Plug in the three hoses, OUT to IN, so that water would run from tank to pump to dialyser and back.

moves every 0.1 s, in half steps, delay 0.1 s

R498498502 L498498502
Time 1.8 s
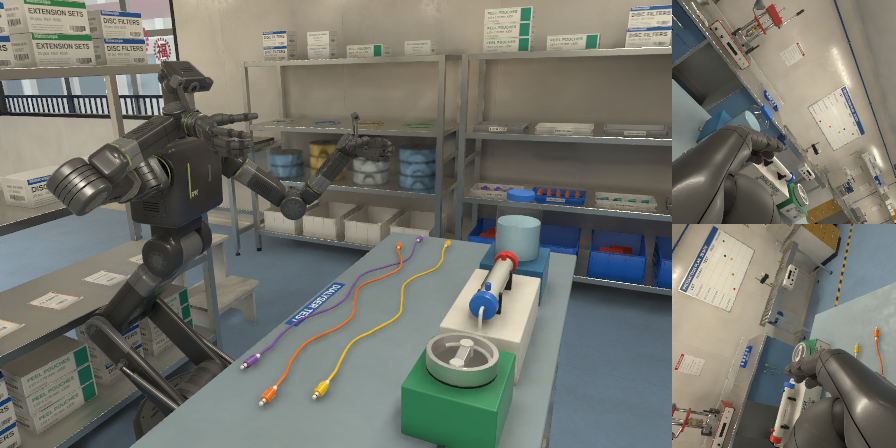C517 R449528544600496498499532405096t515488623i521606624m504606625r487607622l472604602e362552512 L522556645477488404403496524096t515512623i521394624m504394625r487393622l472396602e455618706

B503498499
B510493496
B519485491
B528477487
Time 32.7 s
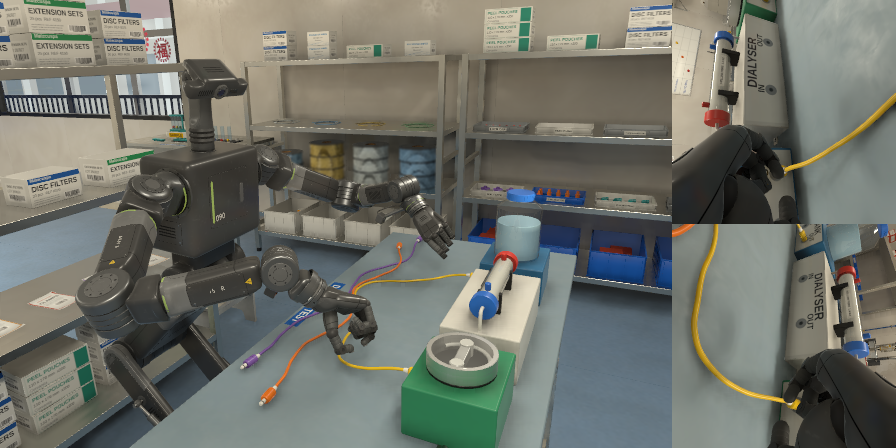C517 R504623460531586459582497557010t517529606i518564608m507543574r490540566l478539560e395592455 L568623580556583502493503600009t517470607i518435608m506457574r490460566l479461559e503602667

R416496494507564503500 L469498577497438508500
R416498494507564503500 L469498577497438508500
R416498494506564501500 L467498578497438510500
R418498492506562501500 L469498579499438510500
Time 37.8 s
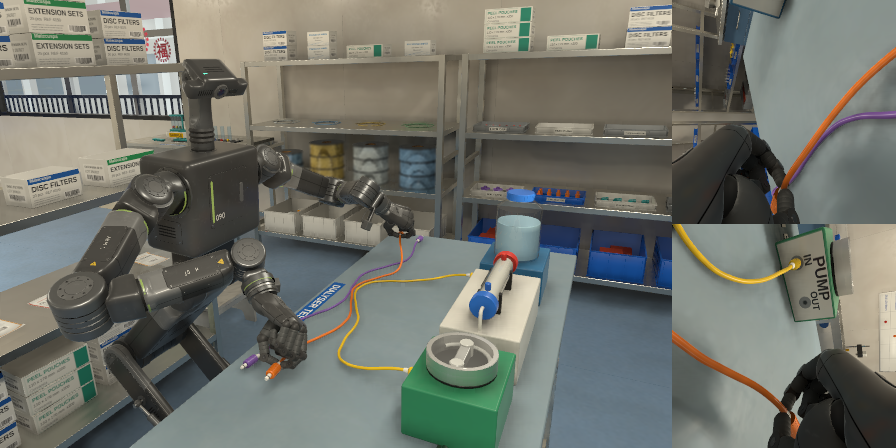C517 R470626452483580443595499470000t518537607i519552608m507543569r490540561l479539555e383593455 L545627630510580559403494525000t518463607i519447608m506456569r490460561l479460555e493602681

R554484484500438500500t500507496i501493496m500500497r500501497l500501498 L507484386496558501500t500494497m500500497r500499497l500500498
R554484484502438500500t500508496i502492495m500500497l500501498 L507488386496560501500m500500497l500500498e524506460
R554484484502438500500t500509495 L508488388496560501500t500493497i501506497l500499498
R556484484500438500500t500510495i502491494m500501498r499501499l500501499 L508488388496560501500t501492496i502507496m500499498r500499499
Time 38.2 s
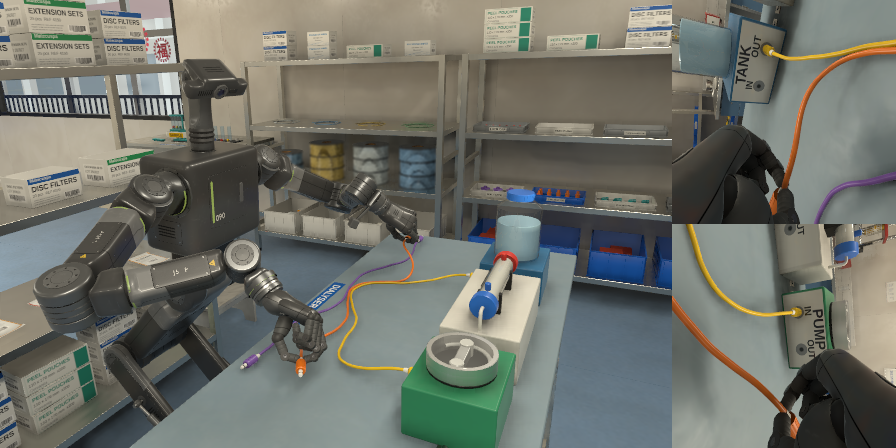C517 R481623449506580441599500511000t518537607i519552608m507543565r491540558l479540553e379587454 L548623607532581549421494561000t518463607i519447608m507456565r490459558l479459553e499605672

R556484484500438498500i499490494l500501499 L510488389496560501500t501491495r500499499
R556484482500438498500t500510495m500501499r499501499 L510488389496560501500i502509495
R556482482500438500500m500501499r500501499l500501499 L510486389496560501500t500490494i500510494m500499499r499499499
R558482481500438500500r500502499 L510486389496560501500
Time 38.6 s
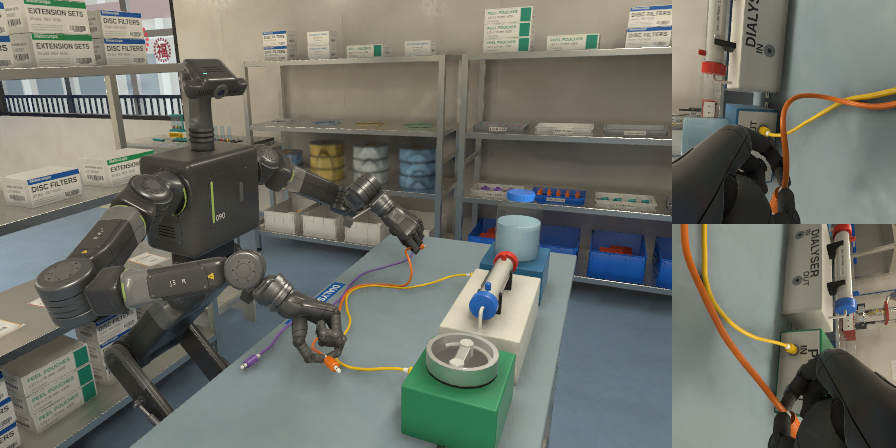C517 R493620445530581449586500551000t518537606i519552608m507544563r490541557l478541551e382585453 L550621584548582531452495587000t518463607i521447608m507455563r490458557l478459551e503605662

R554482484502442500500 L510488389494560501500r499499499
R549484487500448498500 L510488391494560501500r500499499
R537486491500456498500 L512488391496560501500
R525490494500468498500t500509496i501492495 L512488391496560501500
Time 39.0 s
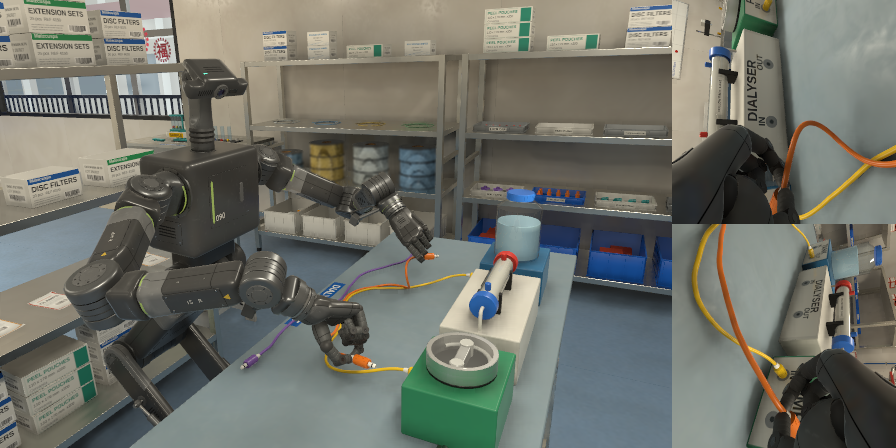C517 R505617442547581465560500580000t519537606i520552608m507545563r490543556l478542551e396587454 L552619561556583508491497600000t518463607i520447608m507455563r490458556l478459551e508604651

R514492498500482500500t500506497i501494496 L511488397496556501500
R506496501498492500500t499505498i500495497 L511488409494550501500
Rm500500501 L508490430496540501500
L505492451496528501500
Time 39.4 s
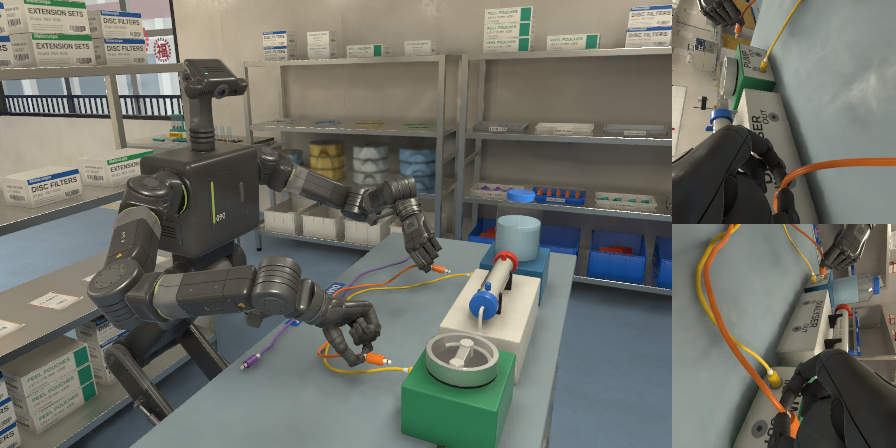C517 R509616441552581473547499588000t519537607i520552608m507545563r490543556l478542551e403587455 L554617539554583485529499596000t518463607i520447608m507455563r490457556l478459551e512600636

Rr500500501l500500501 L502496471498518500500
Lt500491495i500508495
Lt500494497i500505497
L501498504t500495498
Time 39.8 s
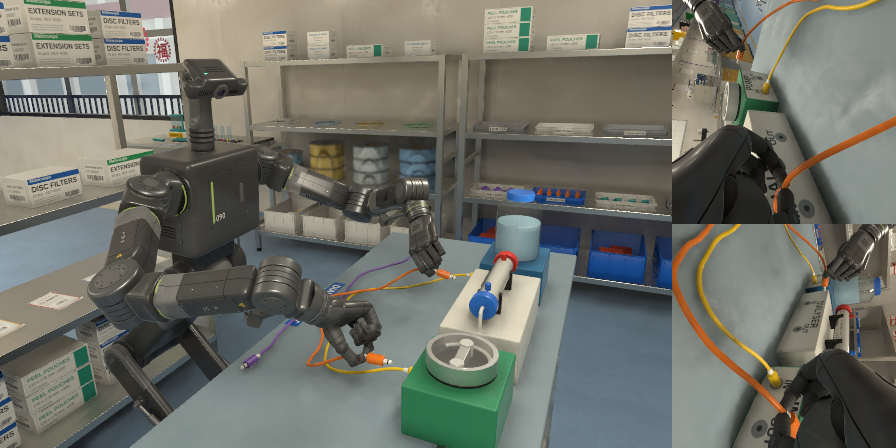C517 R509616441552581472547500588000t518537607i519552608m507545563r490543557l478542551e403587455 L555616531551583476542500591000t518463607i519447608m507455563r490457556l478459551e513599630

hold
Lm500501501
hold
R499496504 L499498504r500500501
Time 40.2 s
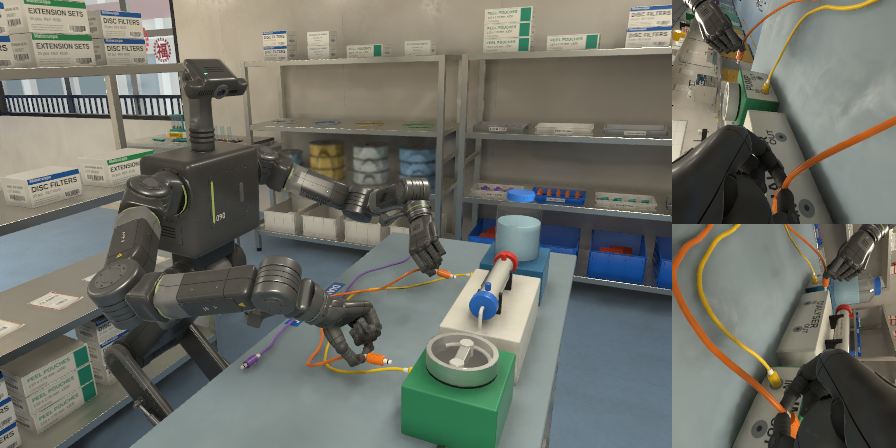C517 R509616441552581472547500588000t518537607i519552608m507545563r490543557l478542552e403587455 L555616531551583476542500591000t518463607i519447608m507455563r490457556l478459551e513599630

R499494504
hold
L499496504
hold
hold
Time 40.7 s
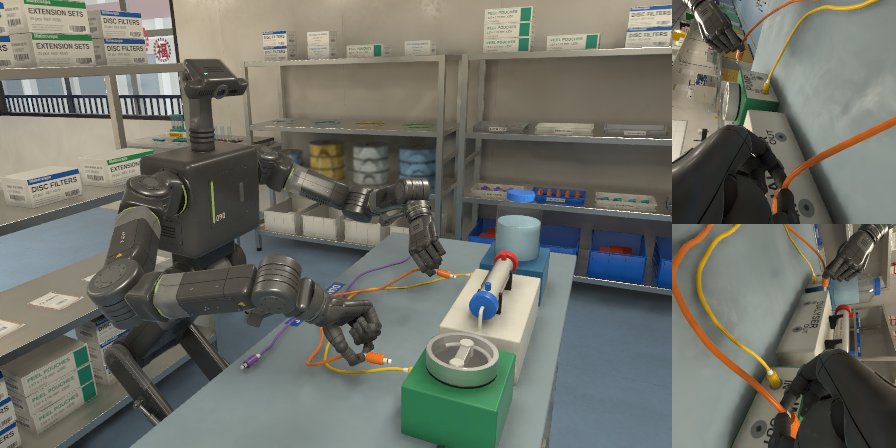C517 R509616441552581472547500588000t518537607i519552608m507545563r490543557l478542552e403587455 L555616531551583476542500591000t518463607i519447608m507456564r490457557l478459551e513599630

hold
R501510504 L500512500497500494500
R505526505502500502500 L502526498494502489500
R511550506503500506500 L503548493491504483500
R515562506503500506500 L505560491491506477500
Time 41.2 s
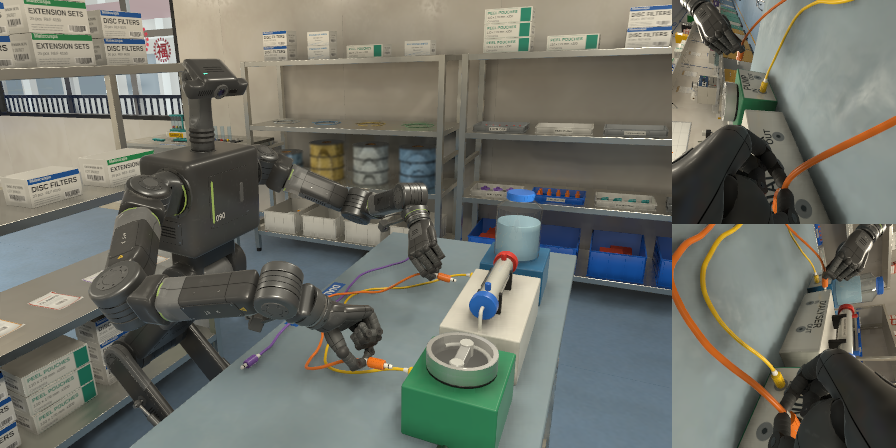C517 R510619441551581473547499588000t518537607i519552608m507545563r490543557l478542552e404588455 L556619530554580474543500590000t518463607i519447608m507456564r490457557l478459551e513601631

R517564506503500506500 L508566489491506477500
R518554501 L513556490491504479500
R520534497500500502500 L517538489492502487500
R518518495 L515520492
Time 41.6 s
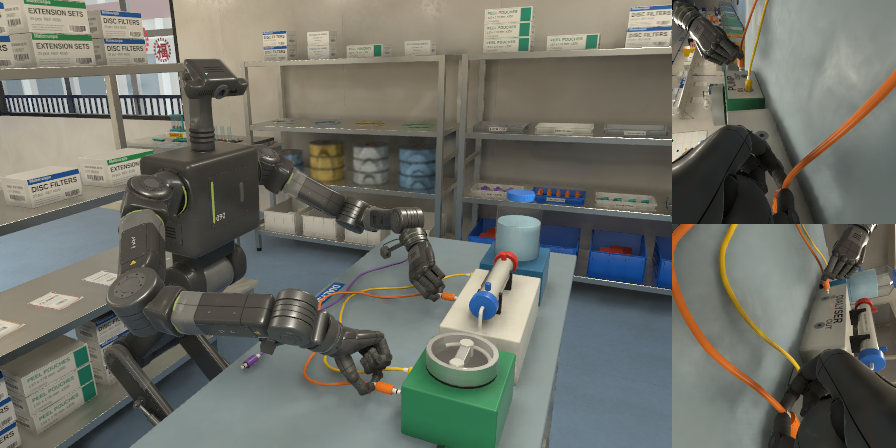C517 R513632442549584475547499588000t518537607i519552608m507545563r490543557l478542552e409593458 L558631528564570468546499589000t518463607i519447608m507456564r490457557l478459551e508608633

R510504499 L510506497
Re508492499 L502500500
hold
hold
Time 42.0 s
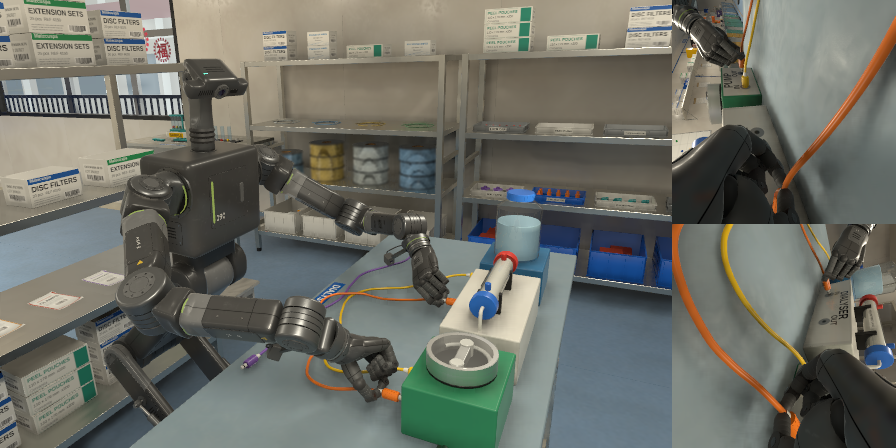C517 R515634441548584475547500588000t518537607i519552608m507545563r490543557l478542552e412593459 L560633527565568467546500589000t518463607i519447608m507456564r490457557l478459551e508609631

R498498502
hold
L500498502500502498500
R500498500 L500498502497502496500
R502498498500500498500 L500498500497502496500
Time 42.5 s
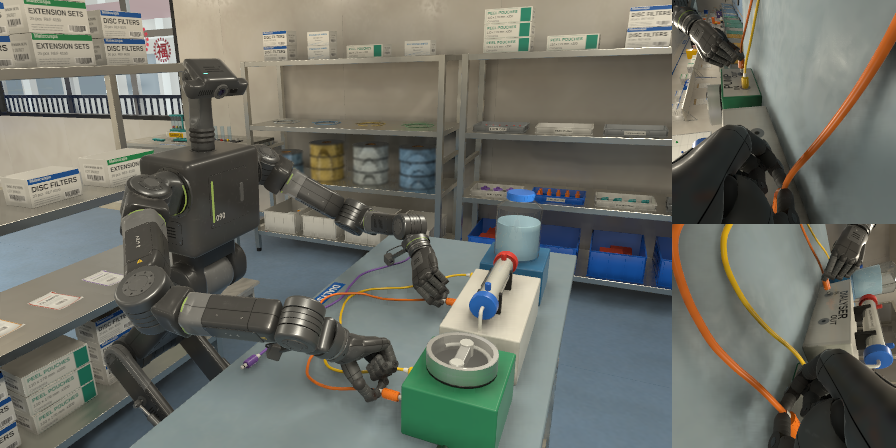C517 R515633441548584474547500588000t518537607i519552608m507545563r490543557l478542552e412592459 L560633526565568466547500589000t518463607i519447608m507456564r490457557l478459551e508609631

R504498497 L502498500
R504498499 L504496499
R506496501 L506496499
R506496499 L508498499
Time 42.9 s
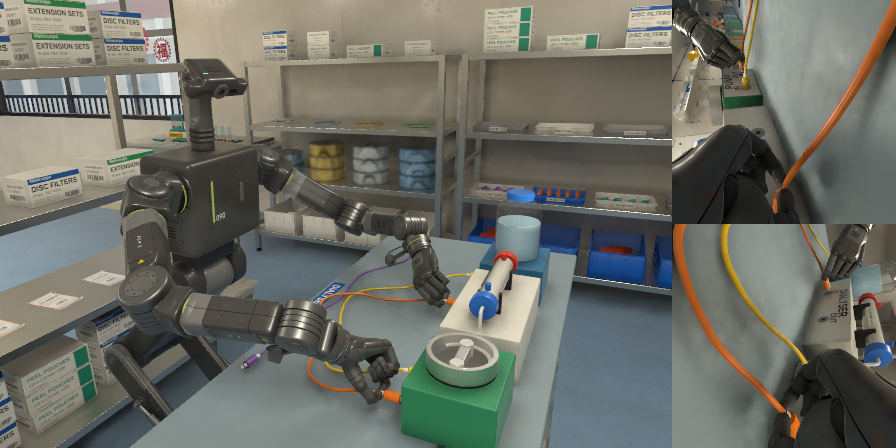C517 R516634440549583474547499588000t518537607i519552608m507545563r490543557l478542552e413593459 L561633526566567465547500588000t518463607i519447608m507456564r490457557l478459551e508609631

R506496499 L508498499
R508496499 L508496499t500494497
R510496499498500500500 L510496497i501506497r500500499
R508498497 Lt500493496i501507496m500499499
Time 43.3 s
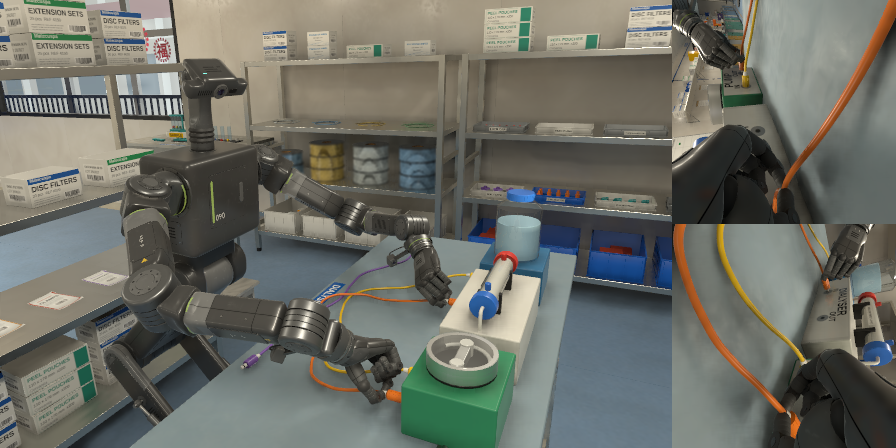C517 R518634440549583474547500588000t518537607i519552608m507545563r490543557l478542552e416592460 L562633525565567465547500588000t518463606i519447608m507456564r490457557l478459551e508609630

Rt500506497i501494496r500500499 L510498499t500492496i501508496
Rt500507496i502493496l501500499 Lt501490496
Rt500508496i502492495m500500499 Lt501490495i502509495
Rt500509496i502491495
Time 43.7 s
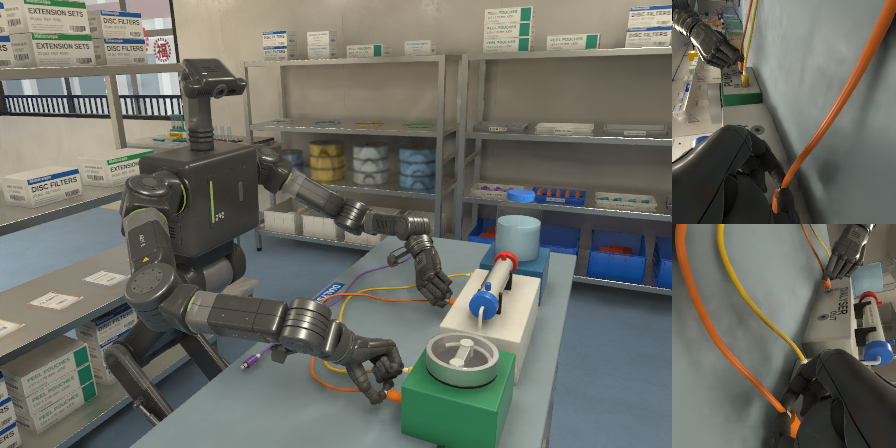C517 R518634439549583474547500588000t519537606i520552608m507545563r490543556l478542551e416592460 L562633525565567465547500588000t518463606i519448607m507455563r490457556l478459551e508609629

R504498499t500510495i499490494
R508498499 L510496499i502509496
R510498497 L512498496
R512498496 L516498496t500490496
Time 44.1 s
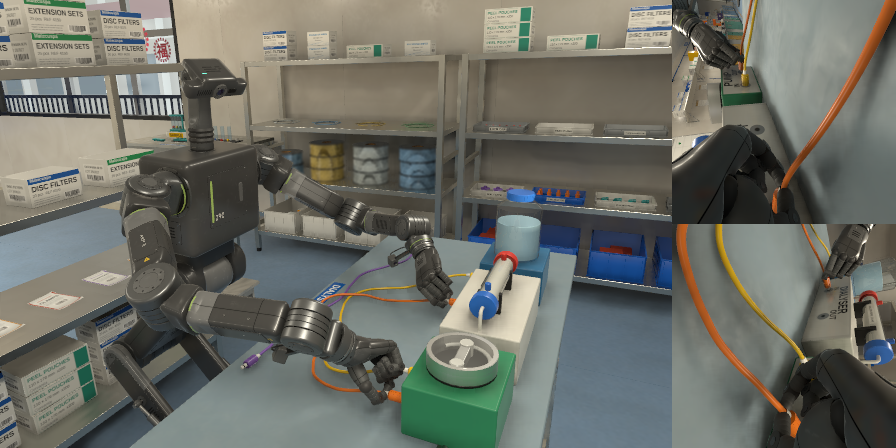C517 R518634439549583474547500588000t519537606i520552608m507545562r490543556l478542551e417592461 L563633525566567465547500588000t518463605i519448607m507455563r490457556l478459551e508609629

R512498496 L514498496
R514498496 L516496496
R516498496 L518496495
R519498495 L521498495
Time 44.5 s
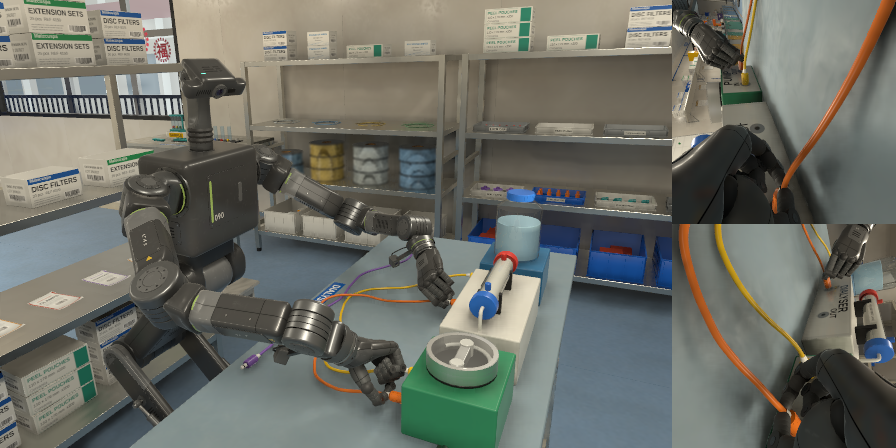C517 R519634439549583474547500588000t519537606i520552607m507545562r490543556l478542551e419592461 L563633525565567465547500588000t519463605i519448607m507455563r490457556l478459551e508608628

R521498495 L523500495
R523498493 L525500492
R523500493 L527500492
hold
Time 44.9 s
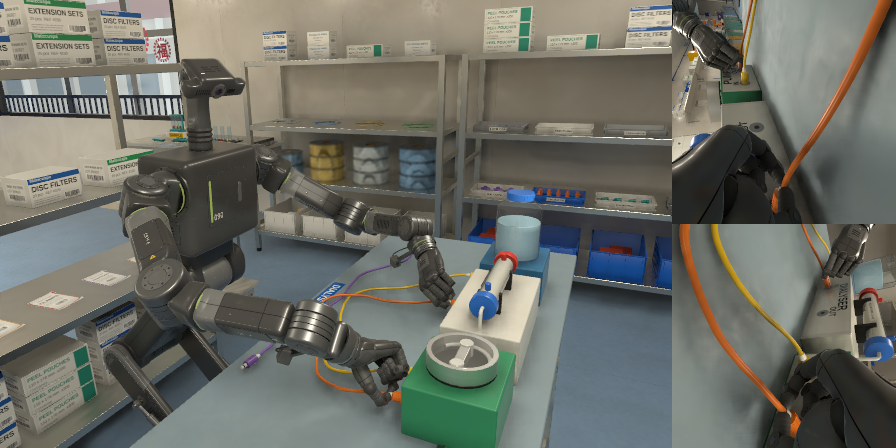C517 R520634438549584474547500588000t519537605i520552607m507545562r490543556l478542551e421591462 L564633524565567465547500588000t520463604i519448606m507455563r490457556l478459551e508608627

L523498495500500498500
hold
L518500495
hold
R513498494 L514500496
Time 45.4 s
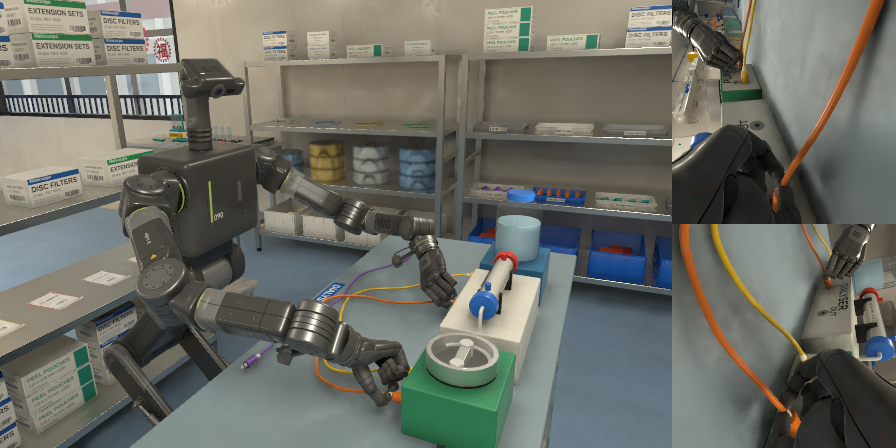C517 R520634438549583474547500588000t519537605i520552607m507545562r490543556l478542551e422591462 L565633524565567465548500588000t520462604i520449605m507455563r490457556l478459551e508608626

R510498497500500500500 L510500499
R506498499t499508497i500492496m500500501l500500501 L506498499500500500500t499493498i501505498m500501501
R502498500t499502499i500500499m500499505r500498503 L502498500t498499500i499498500m500502504r500500503l500501501
R500498502t498495502i497508500m499499506r500498507l501498505 L500498502t498506503i498490502m500501507r500502508l501502506
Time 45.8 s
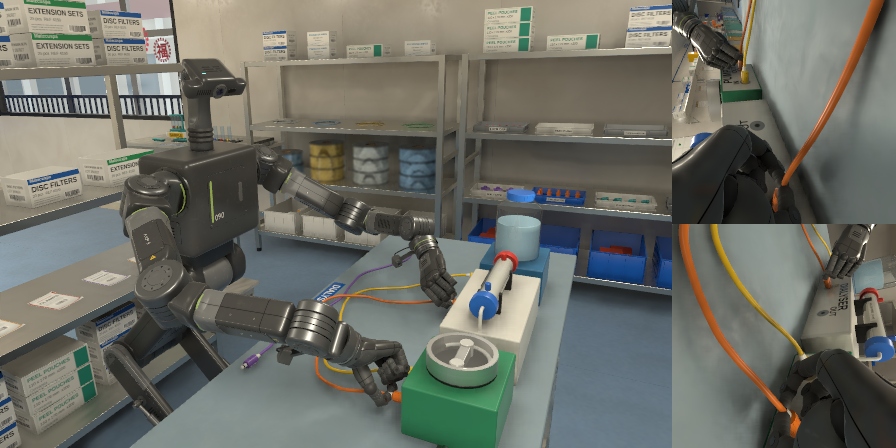C517 R520634438549583474547500588000t519537605i523552607m507545563r490543556l478542551e421591462 L565633524565567465548500588000t520462605i520449606m507455563r490457556l478459551e509608627

R500496502t498493502i495512501m499498508r500498505l501497507 L500496502t498508502i498487502m500501510r500501506l501502507
R497486505t498491502i496512501m500499507r500499503 L499486504t497509503i498488502r500501503
R489470508i498507501m500500506r500500502l500499504 L493472507t497509502i499494501r500500502l500500504
R472456514500508502500t500498500i499502500r500500502 L476458518498492502500i500499500r500500502l500500502
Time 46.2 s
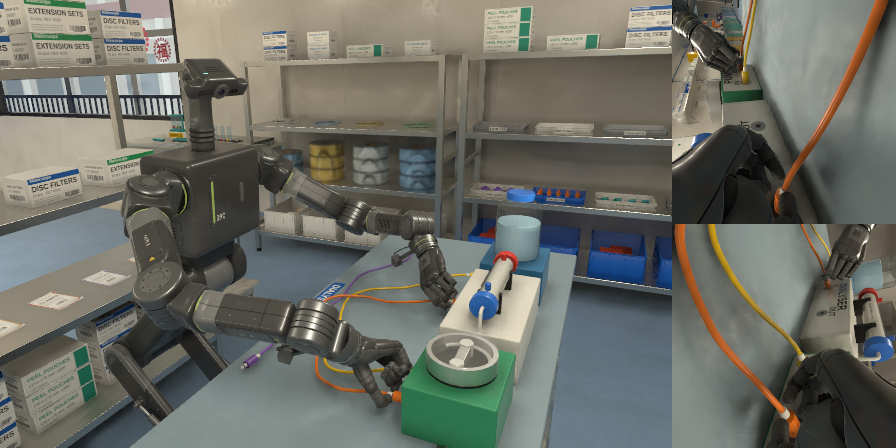C517 R520633438548584474547500588009t517530607i518564608m506543572r490540562l479539558e420591461 L565632524566567465547499588008t518469607i517436608m507457573r490459563l479461558e509608628

R449448526502522502500t500501500i500499500r500500502 L450452530499482504500t500501500
R431456538503536504500t500501500r500500502 L443456555497470508500t501498499r500500502
R422470550505548503500r500500502 L456468585496460511500r500501501
R428484559505556505500r500500502e406474477 L480484612496456513500r500501501
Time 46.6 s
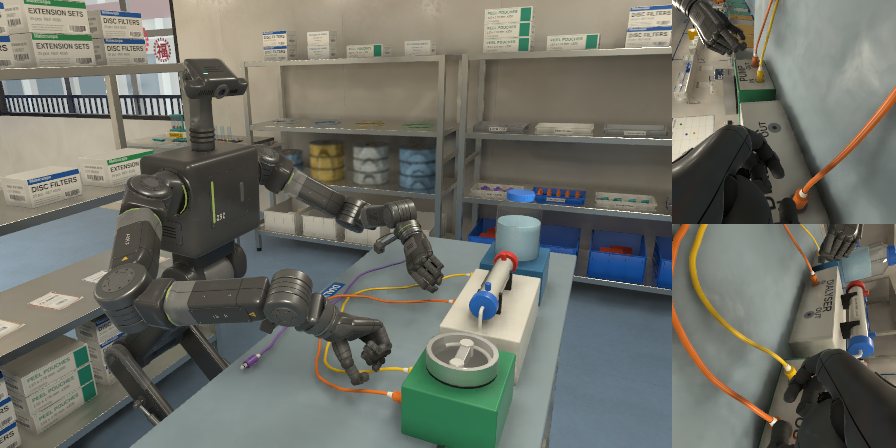C517 R510624443542585467562500579010t517530607i518564608m506543574r490540565l479539559e405590456 L556624532567569474534502594010t517471607i518436608m507457574r490459565l479461560e508608635

R433494564507560505500 L497494628496454515500
R437498566507562505500 L507498632496454515500
R437502564507562503500 L509498632498454514500
R436500560507564503500 L509498632498456512500
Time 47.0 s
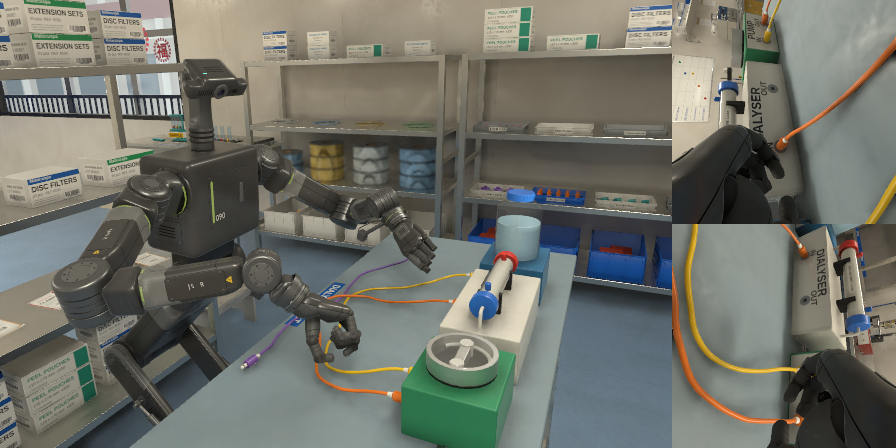C517 R495624455523587456588501548009t517530607i518564608m506543574r490540566l479539559e389585453 L555623557566575492504507600009t518470606i518436608m507457574r490460566l479461560e503612652

R435498556507564503500 L508498634498456512500
R437496554505564503500 L508500634498456512500
R439498553505564505500 L509498632498456514500
R439500553505564505500 L509498630498456514500
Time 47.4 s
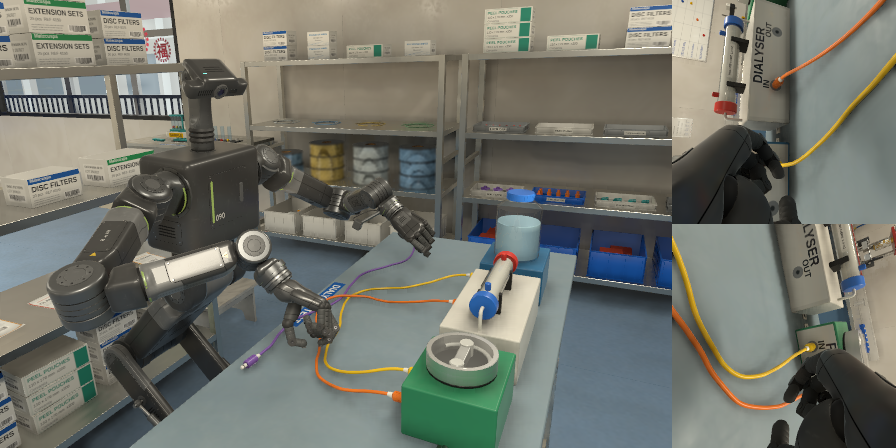C517 R482624466502589454600501507009t517530607i518564608m506543574r490540566l479539559e386587453 L557623584559580510473508596009t518470606i518436608m507457574r490460566l479461560e497609669

R437502554507564505500 L509498632498456512500
R439502551505562507500 L509500630498456512500
R444500547505556507500 L509498630498456512500
R453500539505546505500e548516511 L509498632498456512500
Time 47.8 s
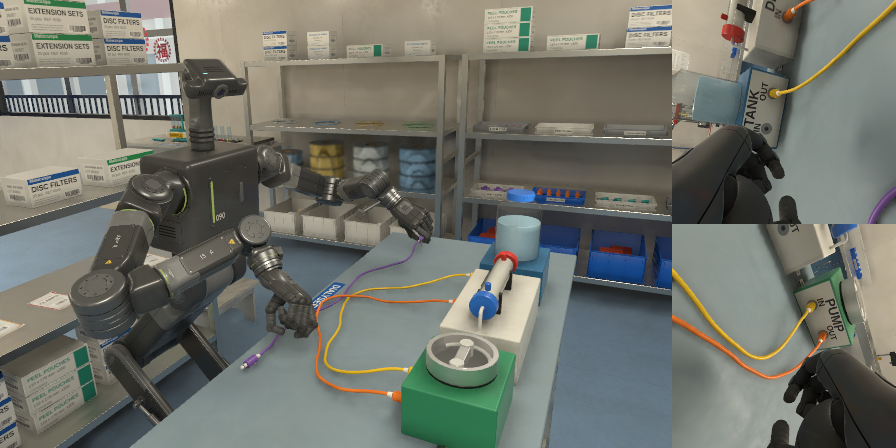C517 R469624476481590461594504465009t517530607i518564608m506543574r490540566l479539559e393592455 L559623611546585524445506583009t518470606i518436608m507457574r490460566l479461560e490602685

R468502527503532504500e533502505 L509498632498456512500
R480500515501520504500e525496502 L511498628498458512500
R491500505e512496502 L509498614497462510500
R496500501 L507498590499470508500
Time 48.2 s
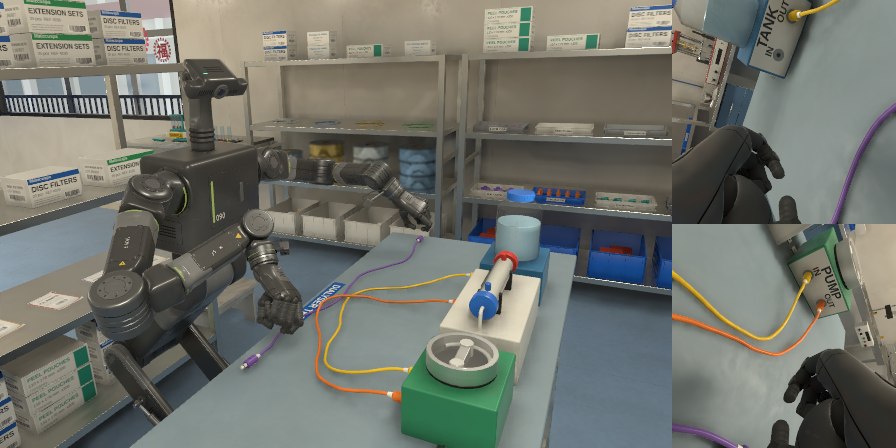C517 R463625482472590467584506447009t517530607i518564608m506543574r490540566l479539559e400594456 L561623640528590534421502561009t518470606i518436608m507457574r490460566l479461560e480582700

L505498562499478506500e485452518
L502498538501486504500e489492508
hold
hold
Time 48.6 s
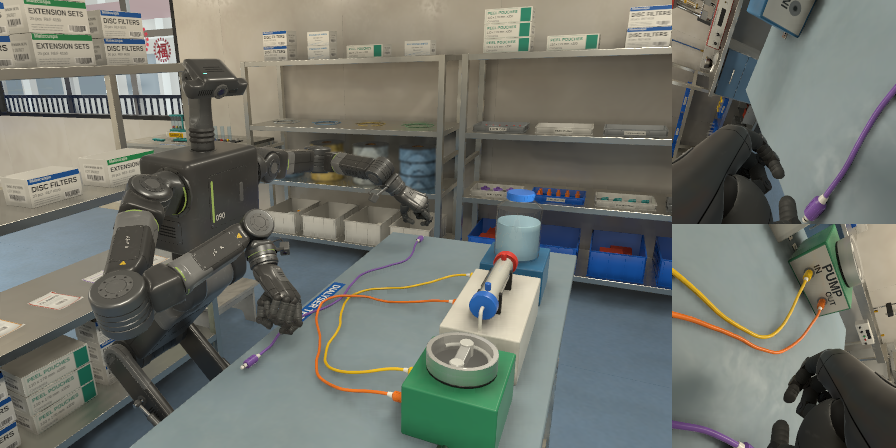C517 R463625482472590467584507447009t517530607i518564608m506543574r490540566l479539559e400594456 L561623649522591536415499552009t518470606i518436608m507457574r490460566l479461560e478577703

L500496500500500500500
hold
hold
hold
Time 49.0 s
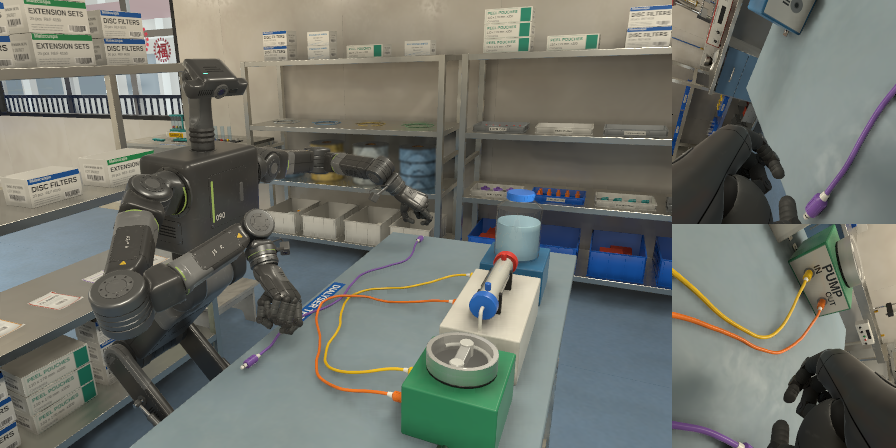C517 R463625482472590467584507447009t517530607i518564608m506543574r490540566l479539559e400594456 L561623650521591536415499552009t518470606i518436608m507457574r490460566l479461560e478577703

hold
L497498496
R499502496 L497498494
hold
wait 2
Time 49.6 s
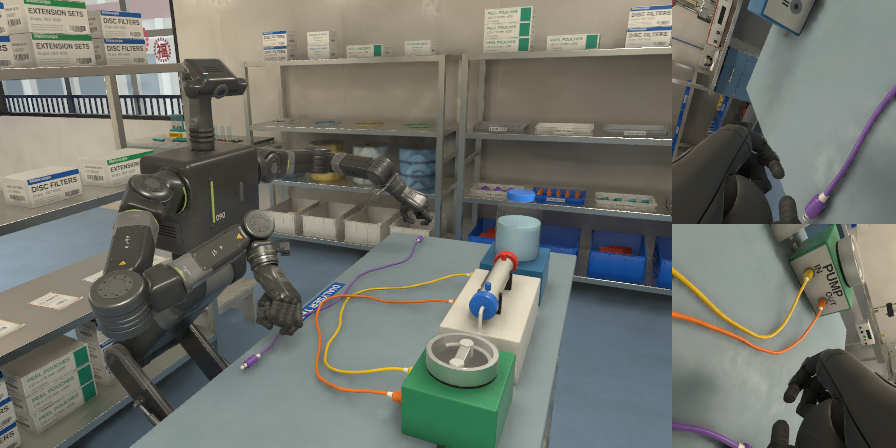C517 R463625482472590467584507447009t517530607i518564608m506543574r490540566l479539559e400594456 L561623649521591536415499552009t518470606i518436608m507457574r490460566l479461560e478577703

R490506499496502503500e501490496 L500508500504498497500
R482514501493504505500e507476493 L501518504510494497500
R470526500487504510500e515454490 L503530508515490492500
R462536500482504513500e524436486 L506540511521486489500
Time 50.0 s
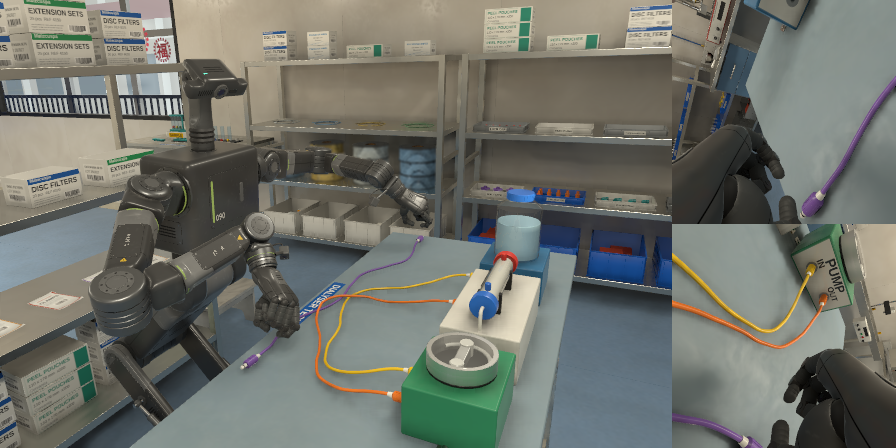C517 R461627482469588465583507445009t517530607i518564608m506543574r490540566l479539559e401592456 L561626650522589541413499550009t518470606i518436608m507457574r490460566l479461560e479577702

R457544498480506513500e531438491 L504552512521486489500
R464548499484506513500e534458499 L503554510519486491500
R476546500489504508500e525484502 L501548506513492494500
R488538500t500503500i500497500e512502502 L500538500508496497500t500498500i500503500
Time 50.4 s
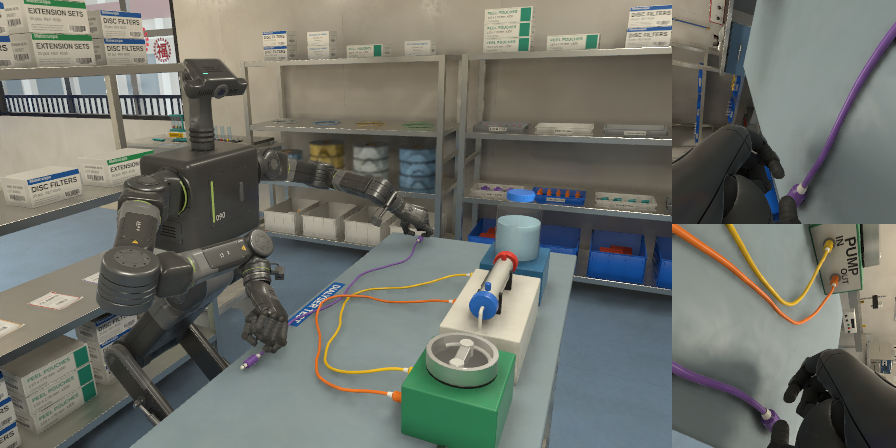C517 R453636481460580455581507441009t517530607i518564608m506543574r490540566l479539559e406581454 L563636653523581554409499541009t518470606i518436608m507457574r490460566l479461560e480590699

R496522499t500505500i500495500 L500522498t500496500i501505500
R498512498 L498512498t500496500i501505500
Ri501495500 Lt500497500i501505500
R498504500i501495500 L498502500t500498500i500505500
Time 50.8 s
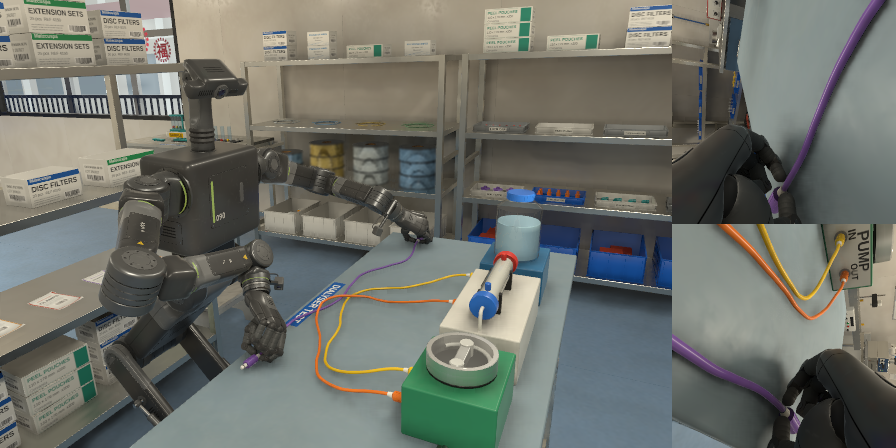C517 R452640481460580455581507441003t517534607i518560608m506543574r490540566l479539559e408582454 L563640653524580556409499541003t518467606i519440608m507457574r490460566l479461560e479595697

Rt500501500i501495500 Lt500498500i500505500
R500502498t500502500i500495500 L500502500t500498500i500505500
Rt500503500i500495500 Lt500497500i501505500
R498502498500500502500t500503500i500495500 Lt500497500i501505500
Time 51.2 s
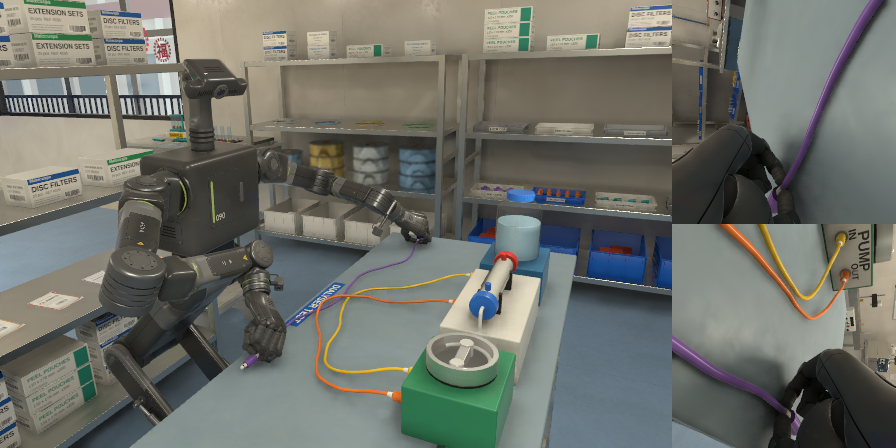C517 R452640481460580455581507441000t517536607i519555608m506543574r490540566l479539559e408582455 L563640653524580555409499541000t518465606i519445608m507457574r490460566l479461560e479595697

Rt500504500i501495499 Lt500496500i501505499
Rt500505499i501494498 L498504498500500500500i501505499
Rt500502499i500499499 Lt500498498i500504498
Rt500504497i501495497m500500499r500500499 Lt500494496i501507495m500500498r500500498l500500498
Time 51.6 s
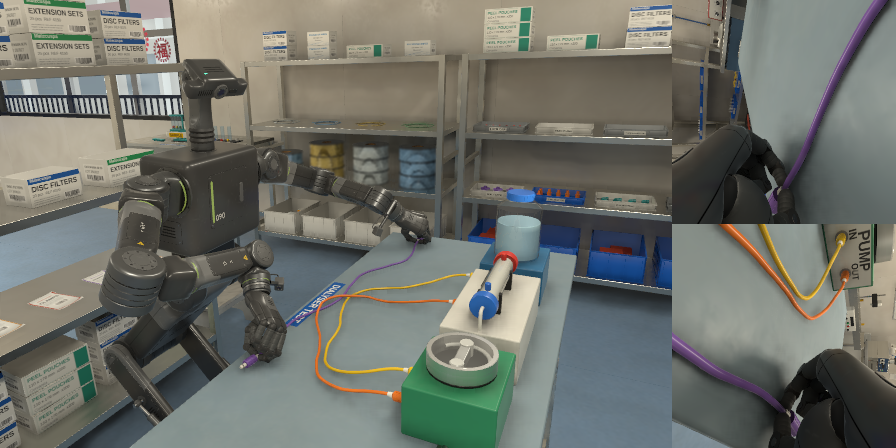C517 R452640481460580455580507441000t518537608i519554609m506543574r490540566l479539559e408582455 L563640653524580555409499541000t518464607i519447609m507457574r490460566l479461560e479595697

R498494500t501508495i502492495m500500497r500500497l500500498 L498494500t501490494i502510493m500500497r500500497
R498474500t501510494i502489494l501500497 L500474500i502510494m500500497l501500497
R504450499500498500500t501509495i502491495m500500497r500500497e503468495 L503446493500504500500m500500497r500500497
R514432500502492498500t500505497i500494497m500500497r500500497l501501497e506454497 L504426483500512500500t500493497i501508496m500500497r500500497l501499497
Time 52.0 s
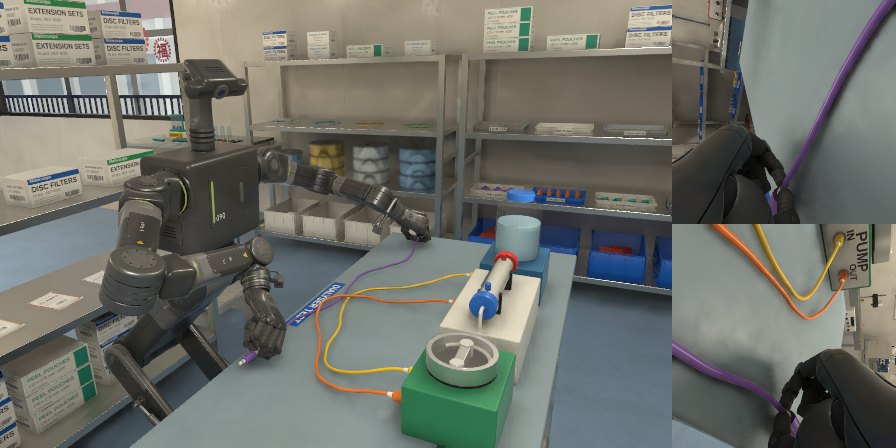C517 R452637481460579455581507441000t519538606i521552608m506544572r490540563l479539557e408581454 L563637653524580555409499541000t518464606i519447608m507457571r490460563l479461557e479594697

R535434507502480498500t499504498i498496498m500500497r500500497e516440498 L509428462500526500500t500495498i501505497m500500497
R563448513502462498500m500500497r500500497l500500498e523440503 L515446439500542500500m500500497r500500497l500500498
R586464520502450500500m500500497r500500497l500500498e522450501 L521466422500554502500m500500497l500500498
R596476520504442497500t500505497i501495497m500500497l500500498 L526478413498562502500i501506497m500500497r500499497l500500498
